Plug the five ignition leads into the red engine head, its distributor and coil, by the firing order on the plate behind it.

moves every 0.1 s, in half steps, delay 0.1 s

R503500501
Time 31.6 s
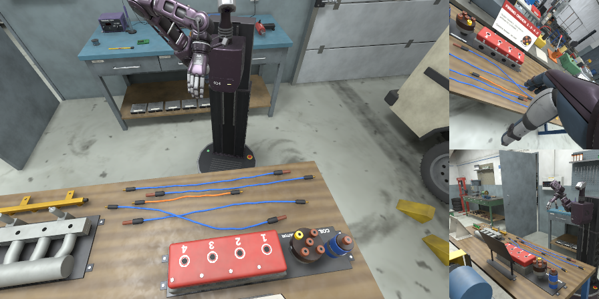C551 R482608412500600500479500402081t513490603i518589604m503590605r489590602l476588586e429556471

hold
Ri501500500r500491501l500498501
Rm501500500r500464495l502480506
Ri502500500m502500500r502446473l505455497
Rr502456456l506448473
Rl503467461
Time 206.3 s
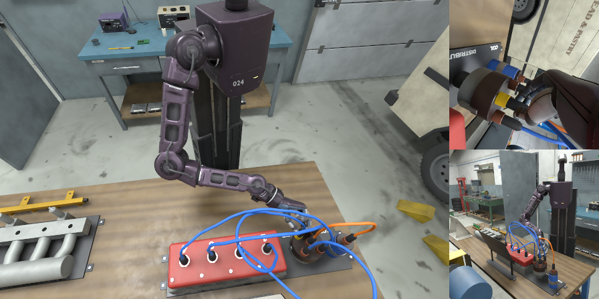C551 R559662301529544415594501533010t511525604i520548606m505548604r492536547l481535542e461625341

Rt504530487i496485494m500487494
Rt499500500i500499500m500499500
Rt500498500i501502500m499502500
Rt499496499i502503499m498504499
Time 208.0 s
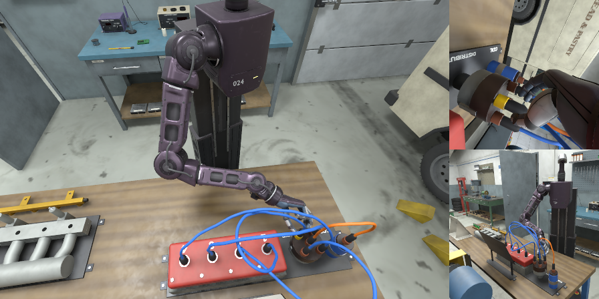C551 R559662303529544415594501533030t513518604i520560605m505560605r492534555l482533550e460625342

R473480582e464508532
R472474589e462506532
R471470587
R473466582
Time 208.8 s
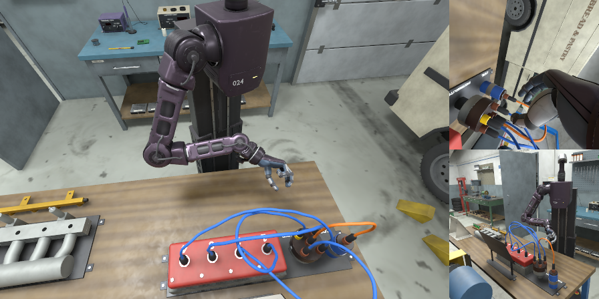C551 R548650335529544415594501533030t513518604i520560605m505560605r492534555l482533550e448628355

hold
R503500501
hold
hold
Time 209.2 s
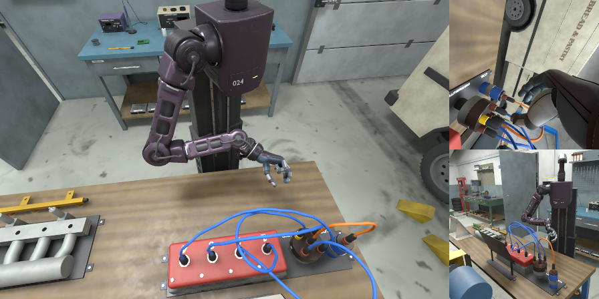C551 R547649337529544415594501533030t513518604i520560605m505560605r492534555l482533550e447629356

hold
hold
hold
hold
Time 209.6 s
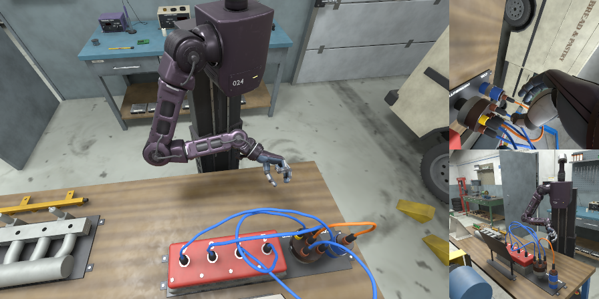C551 R547649337529544415594501533030t513518604i520560605m505560605r492534555l482533550e447629356

hold
hold
hold
hold
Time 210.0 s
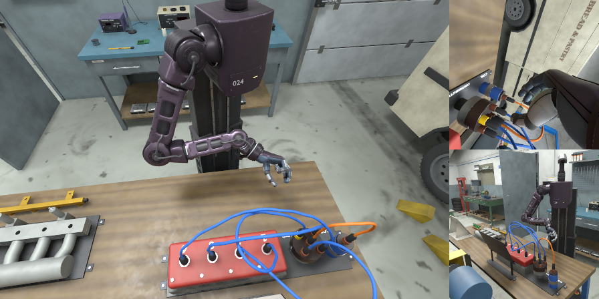C551 R547649337529544415594501533030t513518604i520560605m505560605r492534555l482533550e447629356

done
